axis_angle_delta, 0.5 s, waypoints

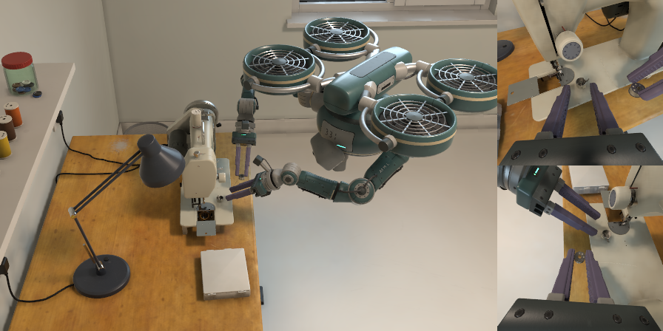R 330 -236 117, 54 40 -74, 59 -80 0, 19. L 414 -203 94, 39 -76 -52, -89 -46 0, 34. Camera 1573 931 1396, -60 -54 -59, -68 74 0

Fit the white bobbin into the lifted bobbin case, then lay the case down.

right position: -0.2 0.1 0.1; rotation: -0.03 0.43 0.90 0.4; gripper: 0.0
left position: 1.3 -2.7 -2.9; rotation: -0.46 -0.44 0.77 0.2
